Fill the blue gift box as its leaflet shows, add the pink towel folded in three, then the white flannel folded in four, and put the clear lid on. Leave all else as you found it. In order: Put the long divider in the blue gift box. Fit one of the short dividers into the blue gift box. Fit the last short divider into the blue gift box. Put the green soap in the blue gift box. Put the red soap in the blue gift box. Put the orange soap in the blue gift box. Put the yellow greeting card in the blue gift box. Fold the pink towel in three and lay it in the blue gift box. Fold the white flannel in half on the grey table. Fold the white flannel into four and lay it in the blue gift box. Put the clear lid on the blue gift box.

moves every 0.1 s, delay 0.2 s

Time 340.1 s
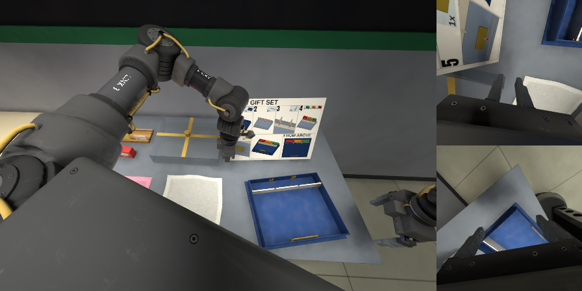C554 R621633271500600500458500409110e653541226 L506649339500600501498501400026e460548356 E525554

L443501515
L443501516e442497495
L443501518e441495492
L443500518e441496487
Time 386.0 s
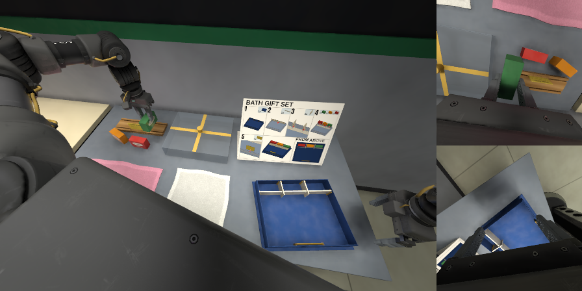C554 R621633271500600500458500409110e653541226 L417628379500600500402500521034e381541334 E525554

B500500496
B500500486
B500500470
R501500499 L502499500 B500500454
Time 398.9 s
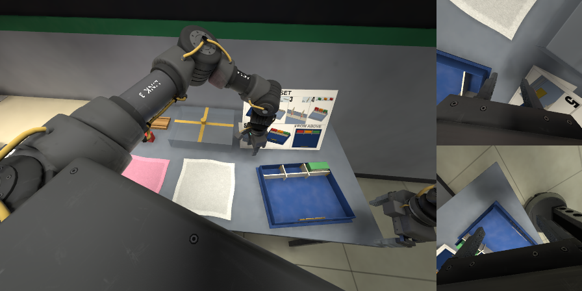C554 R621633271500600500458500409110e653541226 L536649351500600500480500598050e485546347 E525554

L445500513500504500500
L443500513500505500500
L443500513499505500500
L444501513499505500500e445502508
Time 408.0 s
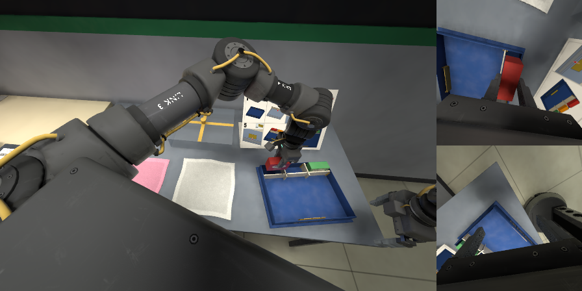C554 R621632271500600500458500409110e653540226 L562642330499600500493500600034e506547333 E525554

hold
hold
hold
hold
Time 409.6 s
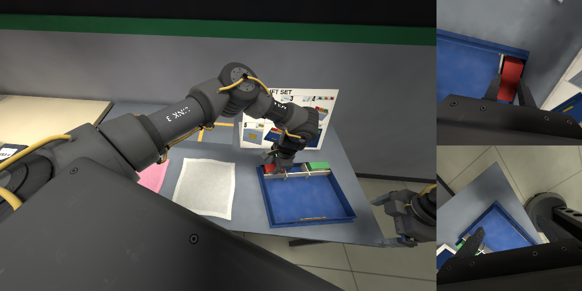C554 R621632271500600500458500409110e653540226 L561657330499600500493500600034e508558331 E525554

hold
L500500500500500500516
hold
hold
hold
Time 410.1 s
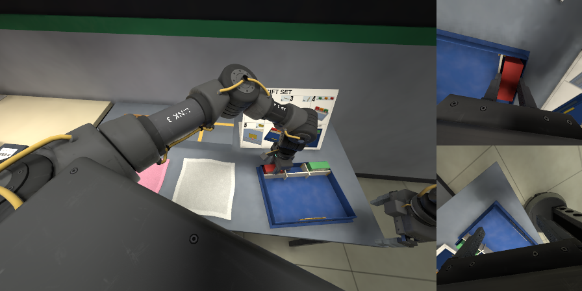C554 R621632271500600500458500409110e653540226 L561658330499600500493500600034e508559331 E525554

hold
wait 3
L500491500
L497482501500499500500
L487478504500495500500
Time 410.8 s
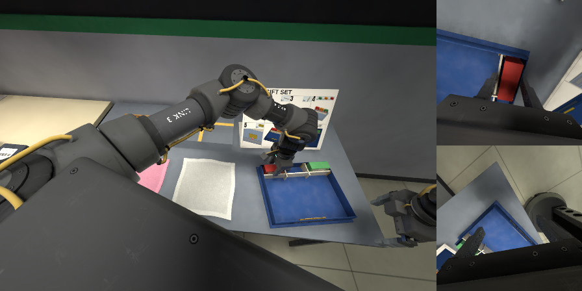C554 R621632271500600500458500409110e653540226 L561658330499600500493500600050e508559331 E525554

L473481508500490500500
L458487514500485500500
L447495517500481500500
L442500518499479500500
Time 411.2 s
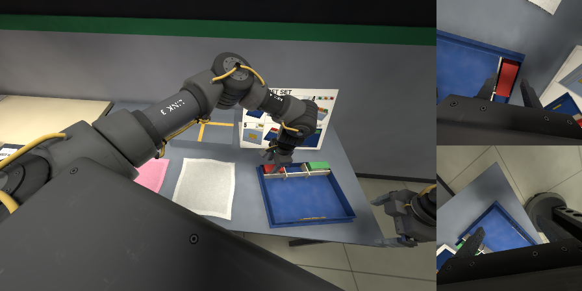C554 R621632272500600500458500409110e653540226 L556651332499600500487500599050e502554336 E525554

L441500518499478500500
L443500518500478500500
L442500518500478500500
Re500501500 L443500518500479500500e444498517
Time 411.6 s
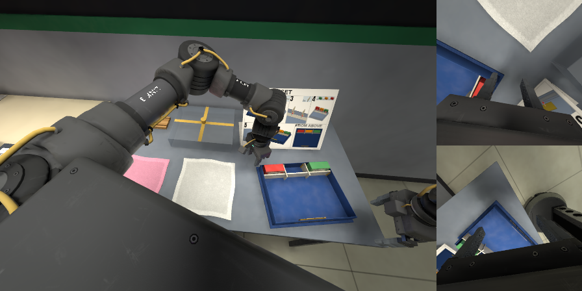C554 R621632271500600500458500409110e653540225 L535649338500600500460500592050e482553349 E525554

L442500518500479500500e444496513
L443499518500478500500
L442499518499478500500
L443500518499479501500
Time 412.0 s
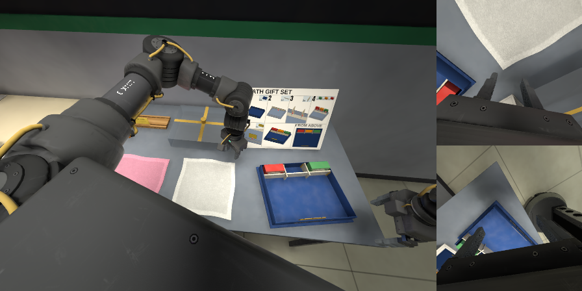C554 R621632271500600500458500409110e653540226 L512649346500600500434500576050e459553356 E525554

L442500519500478501500
L443500519500478500500
L442500519500478500500
L442500518500479500500e445496488
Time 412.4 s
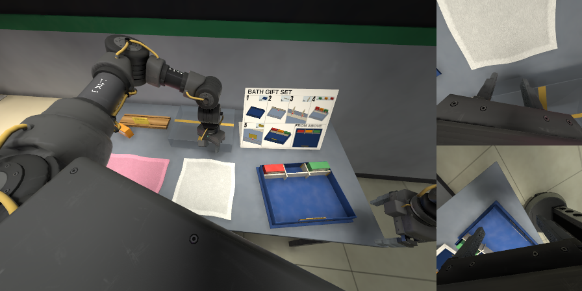C554 R621632271500600500458500409110e653540226 L489649353500600500415500552050e435553357 E525554

L442499518500479500500
L443499518500479500500
L443499518500478501500
L443500518500478501500
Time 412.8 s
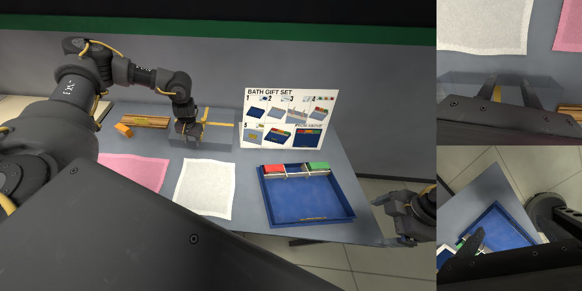C554 R621632271500600500458500409110e653540226 L465649360501600500403501524050e412552352 E525554

L443500518500479500500
L442500519500479500500
L443499519501478500500e468497480
L443499518501478501500
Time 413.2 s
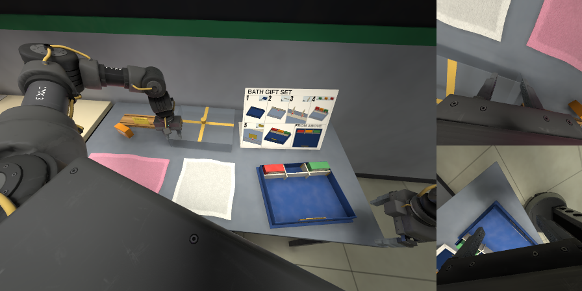C554 R621632271500600500458500409110e653540226 L442649368501600499400501494050e393552344 E525554

L443500518500478501500
L442500518500479500500
L442500519500479500500
L442500518500478500500
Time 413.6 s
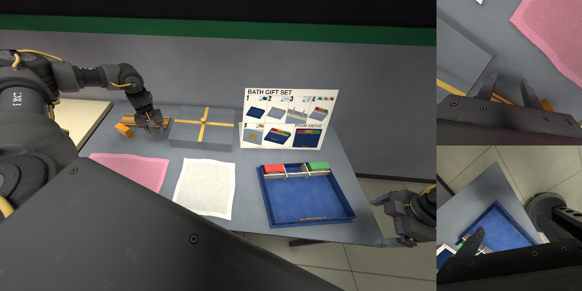C554 R621632271500600500458500409110e653540226 L419649375500600500407500464050e382552336 E525554

L443500518500478501500
L443499518500478501500
L444499519501479501500
L445500518501480501500
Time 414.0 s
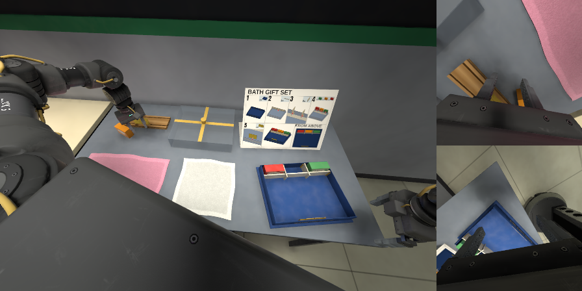C554 R621632271500600500458500409110e654540226 L396649382501600500422500438050e377553331 E525554

L449500516500481500500
L464499512500486500500
L478499508500492501500
L490500504501496501500
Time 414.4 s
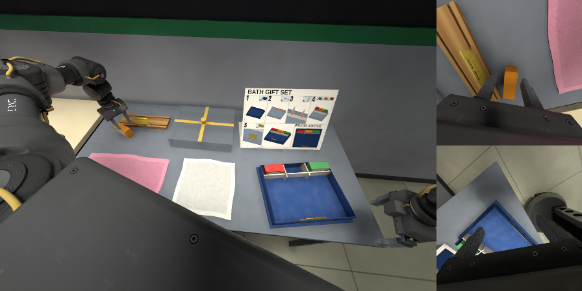C554 R621632271500600500458500409110e654540226 L374649389501600500442500418050e379555333 E525554

L493500502500497501500
L495500501
L497500502500499500500
L498500501
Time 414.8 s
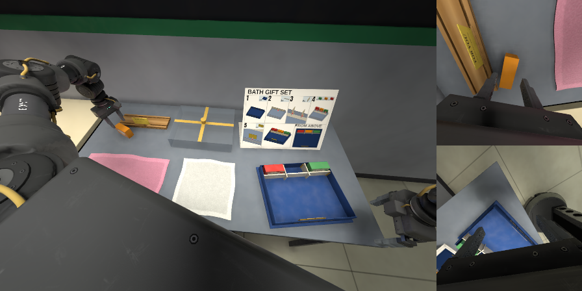C554 R621632271500600500458500409110e653540226 L367649391500600500450500413050e382557336 E525554

hold
hold
L501505500
L501511501e504503501
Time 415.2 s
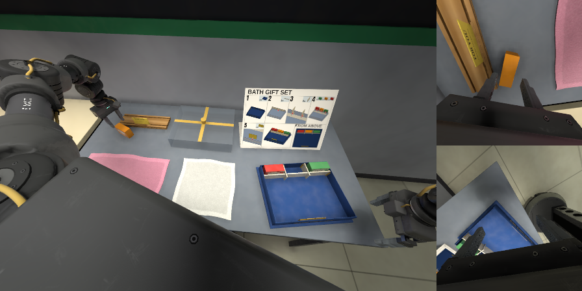C554 R621632271500600500458500409110e653540226 L366649392500600500451500413050e383557336 E525554

L502519502
L502523502500499500500
L501522501
L500515500
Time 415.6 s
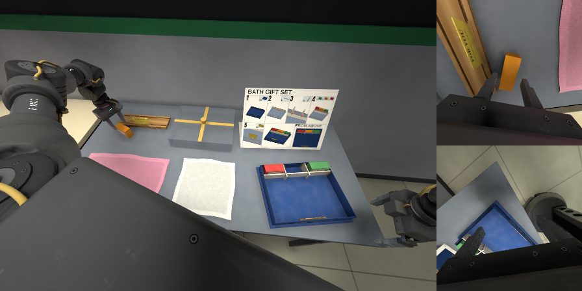C554 R621632271500600500458500409110e653540226 L367654392500600500451500413050e384559337 E525554

L500508500
hold
hold
hold
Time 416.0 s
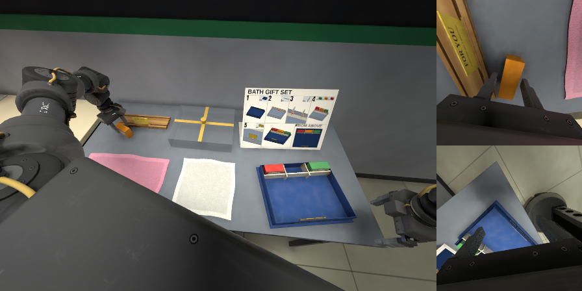C554 R621632271500600500458500409110e653540226 L367660392500600500451500413050e387564339 E525554

L500499500500500500481
hold
hold
hold
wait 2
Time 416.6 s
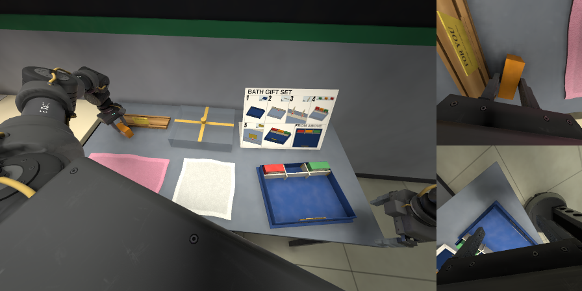C554 R621632271500600500458500409110e653540226 L367660392500600500451500413034e387564339 E525554

L500500500500500501497
hold
L500500499500500500500
hold
hold
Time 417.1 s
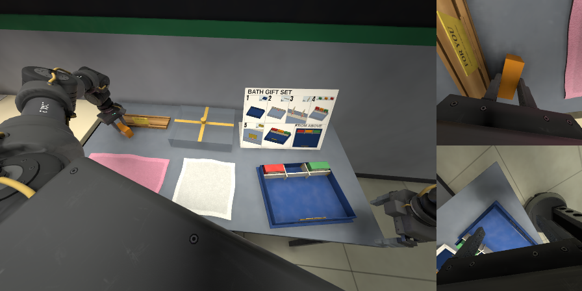C554 R621632271500600500458500409110e653540226 L367660392500600500451500413034e387563339 E525554

L500494500
L500487500500500500497
L500474500500500500497
L500465499500500500497
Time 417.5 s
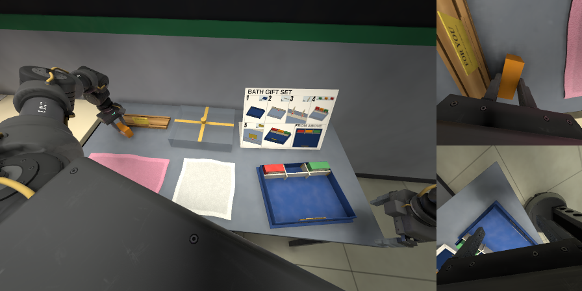C554 R621632271500600500458500409110e654540226 L367658392500600500451500413034e387563338 E525554

L500460497500499500497
L500462495500498500497
L499472492500496500497
L498485491500494500497
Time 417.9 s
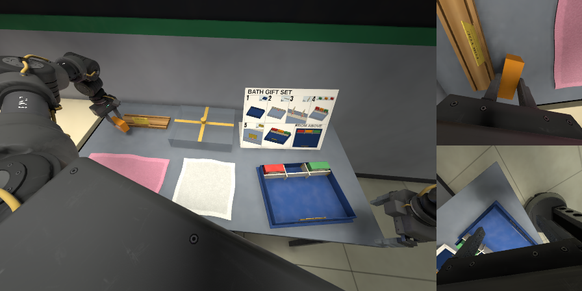C554 R621632271500600500458500409110e653540226 L367645392500600501452500412034e382555336 E525554

L498494493499495500497
L499498497499498500497
L501499500500500500497
L501500500500500500497
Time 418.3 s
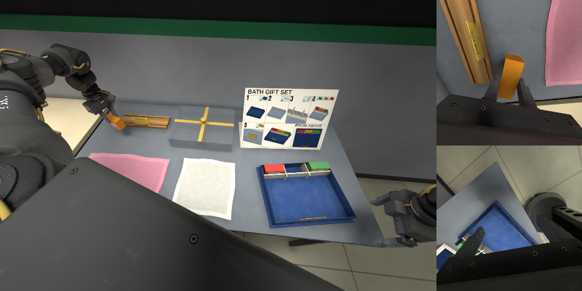C554 R621632271500600500458500409110e654540226 L366639389500600500458500409034e377551332 E525554

L501499500500500500497
L500499500500500500497
L500500500500500500497 B500500499
L500500500500500500497 B499500490
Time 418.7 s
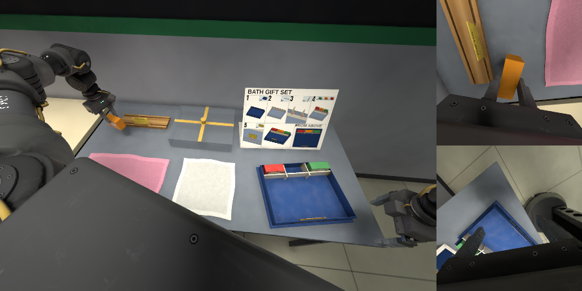C554 R621632271500600500458500409110e653540226 L366639389500600500458500409034e377551332 E525554

L500499500500500500497 B496500473
R501500498 L502498501500501500497 B493500454
L504497500500501500497 B492500442
B492500438
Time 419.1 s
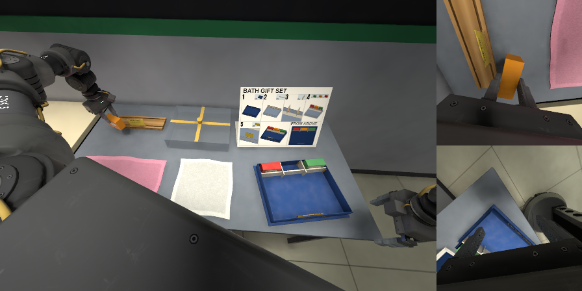C554 R621632271500600500458500409110e654540228 L366640389500600500458500409034e376551329 E525554

B492500440
B493500451
B495500468
L497501499 B498500486
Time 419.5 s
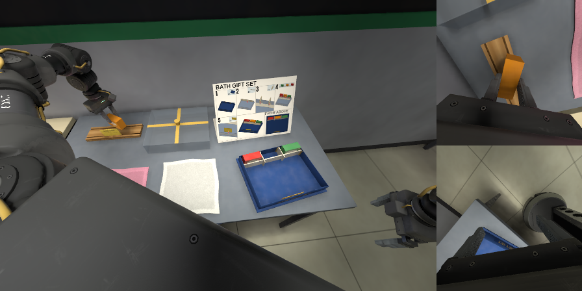C554 R621632271500600500458500409110e653540229 L366639389500600500457500410034e376551331 E525554

R499500502 L497501498501499500500
L498500499501499500497
L500499501500500499497
L501499500500500499497
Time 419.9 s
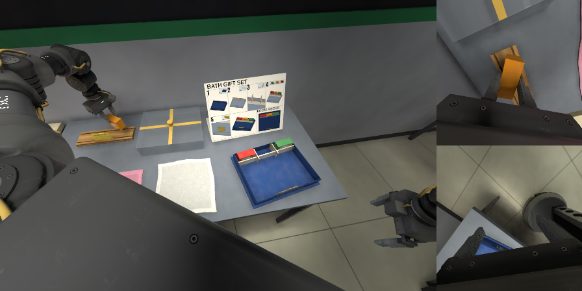C554 R621632272500600500458500409110e653540225 L366639389499600501458500409034e377551332 E525554

L501499499500500500497
L500499499500500501497
L500499500500500500497
L500500500500500500497
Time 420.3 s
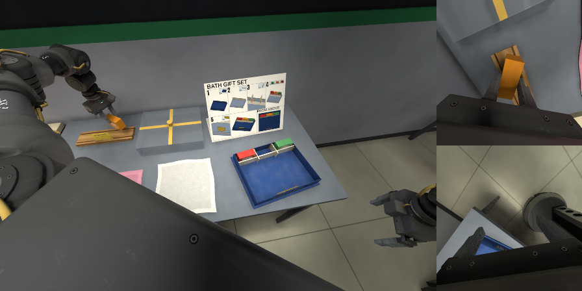C554 R621632272500600500458500409110e653540226 L366639389500600501458500409034e377551331 E525554

L500499500500500500497
L500499500500500500497
L500499500500500500497
L501499500500500500497
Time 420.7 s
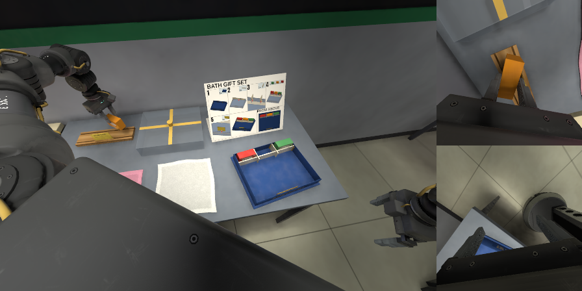C554 R621632271500600500458500409110e654540226 L366639389500600500458500409034e377551331 E525554

L501499500500500500497
L500499500500500500497
L500500499500500500497
L500500499500500500497
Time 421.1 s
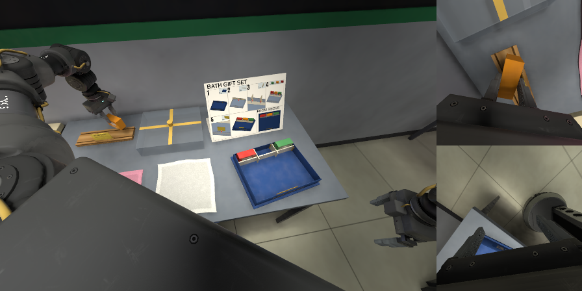C554 R621632271500600500458500409110e653540226 L366639389500600500458500409034e377551332 E525554

L500499500500500500497
L500499500500500500497
L500499500500500500497
L500499500500500500497
L500497500500500500497
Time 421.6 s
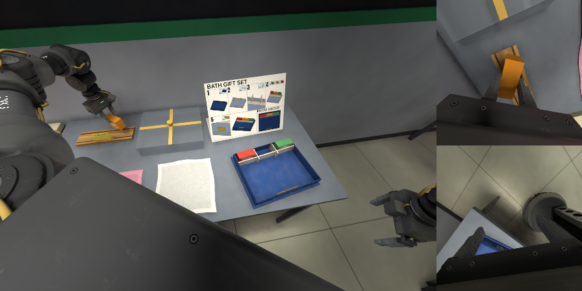C554 R621632271500600500458500409110e653540226 L366639389500600500458500409034e377551332 E525554

L501491499500500500497
L501482499500500500497
L504472499
L511470498500499500500
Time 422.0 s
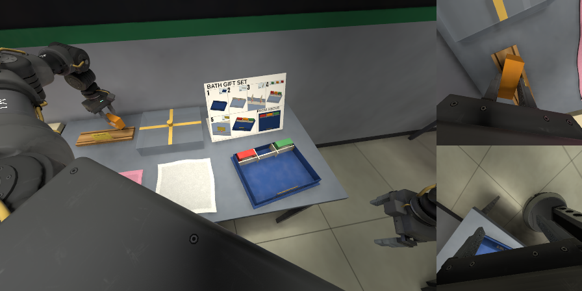C554 R621632271500600500458500409110e653540226 L366637389500600500458500409034e377551331 E525554

L529480495500496500500e493488492
L546492492500494500500e494492493
L556499490500494500497e497494496
L558500489500494500497e503495502
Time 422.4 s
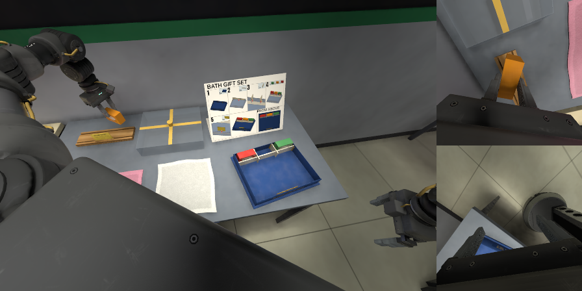C554 R621632272500600500458500409110e654540226 L374628388500600500461500408034e375547329 E525554

L559500490499493500497
L558500490499493499497
L559501490500493499497e513494512
L559501489500493499497e516491514
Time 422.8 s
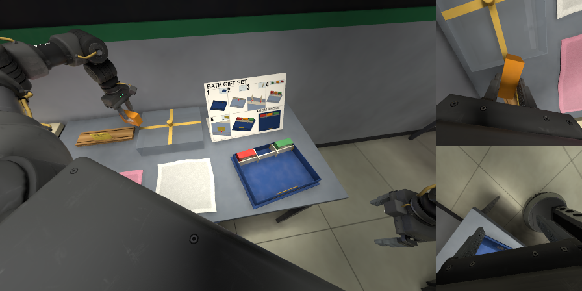C554 R621632272500600500458500409110e653540226 L397628384499600500469500405034e375544329 E525554

L560500489500493499497e522491518
L558500489499494500497
L559500490499494500497
L559500490500493499500e531495521
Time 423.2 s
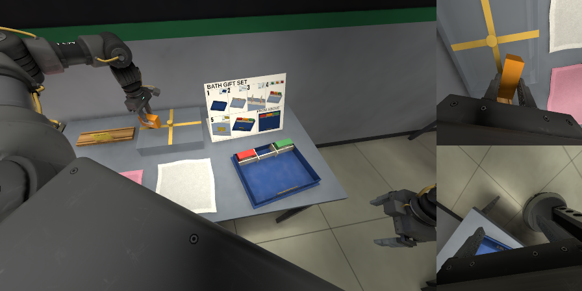C554 R621632272500600500458500409110e653540226 L420629380499600501479501402034e382542335 E525554

L558500490500493499500e536490521
L557500490500493500497e540489521
L558499490500494500497e544494521
L559500490500493499500e545497519
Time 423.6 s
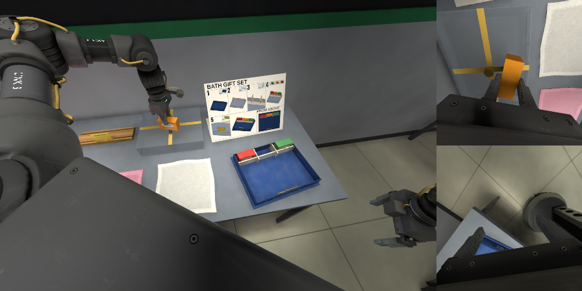C554 R621632271500600500458500409110e653540226 L443629376499600500488500401034e394539344 E525554

L558500490499493499500e545498517
L558500490499493499497e548499515
L558500490500494500500
L558500490501494500500
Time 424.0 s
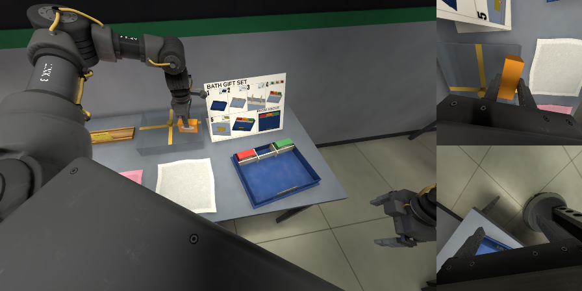C554 R621632271500600500458500409110e653540226 L467629372499600500497500400034e412537352 E525554

L558499490500493500500e553498507
L558500490500493499500e556491503
L558499490500493499500
L557499490500494500500
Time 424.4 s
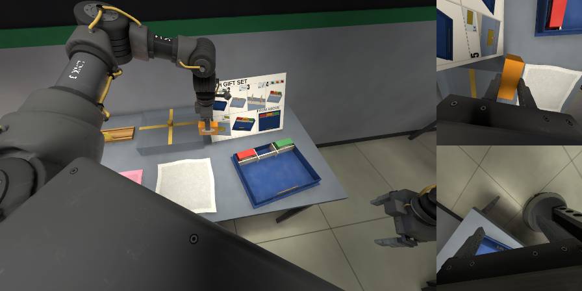C554 R621632271500600500458500409110e653540226 L490629368499600500507500400034e433537356 E525554

L558500490500493500500
L558500491500493500500
L558500490500493499500e556503488
L558500489500494500500
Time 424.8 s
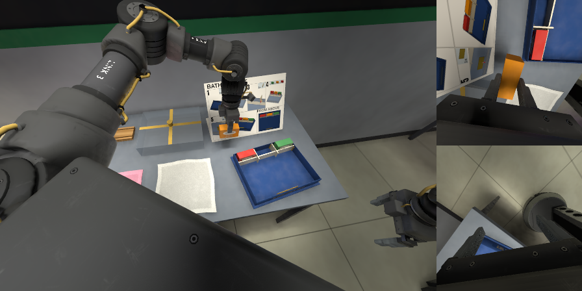C554 R621632271500600500458500409110e653540226 L514629365499600500516500401034e456536356 E525554

L557499490501494500500
L557501490501493500500
L556504490501492499500
L552512491500493499500
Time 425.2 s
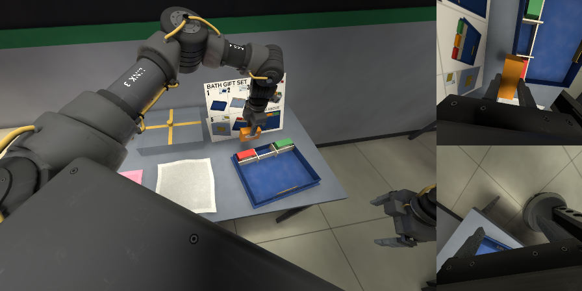C554 R621632272500600500458500409110e653540226 L537629361499600499525500403034e479538350 E525554

L540527494500496499500
L524538496
L510535499
L502523501
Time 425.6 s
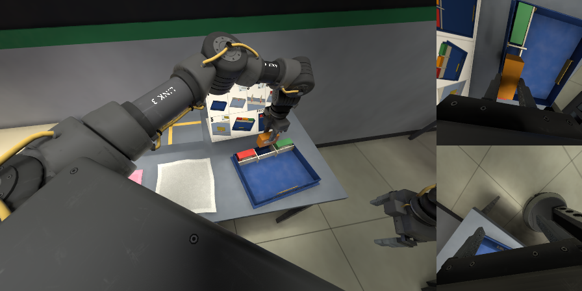C554 R621632272500600500458500409110e653540226 L556637358500600499533499406034e500546338 E525554

L499512501
L499505500
hold
hold
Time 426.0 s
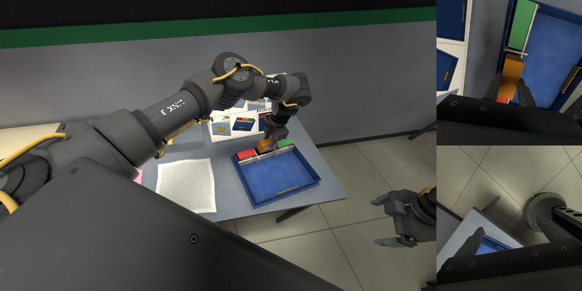C554 R621632271500600500458500409110e653540226 L558645357500600499533500405034e505554334 E525554

L499500500
hold
hold
hold
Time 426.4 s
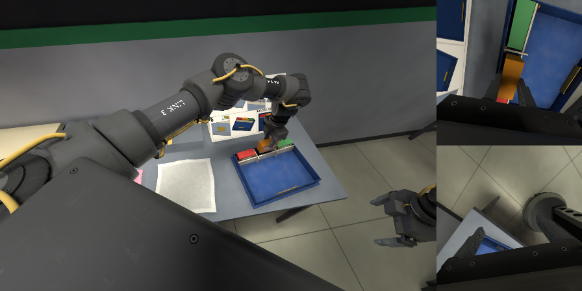C554 R621632272500600500458500409110e653540226 L557646357500600500533500405034e504555335 E525554

L500500500
L499504500
L497510500
L497516500
L498519500
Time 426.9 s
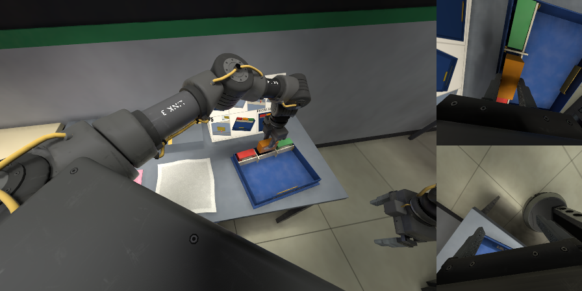C554 R621632272500600500458500409110e653540226 L557646357500600500533500405034e504555335 E525554

L499519500
L500516500
L500513499
L500510499
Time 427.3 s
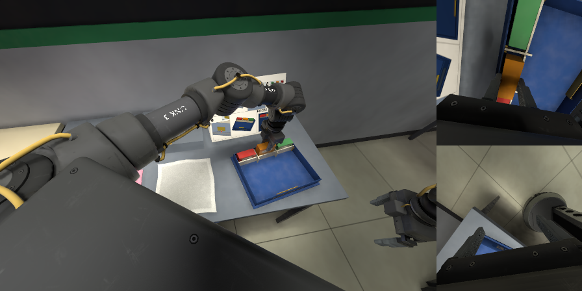C554 R621632271500600500458500409110e653540226 L556653357500600500533500405034e505560334 E525554

hold
L500502500
hold
hold
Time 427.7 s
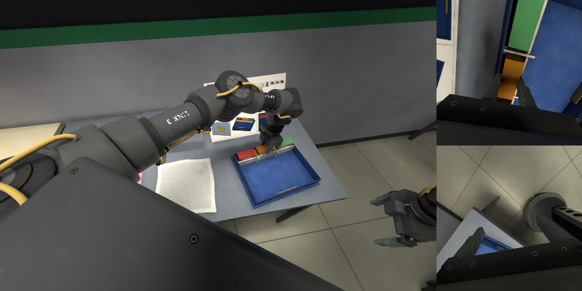C554 R621632272500600500458500409110e653540226 L556658357500600500532500405034e506564332 E525554

hold
L499499500500500500516
hold
hold
hold
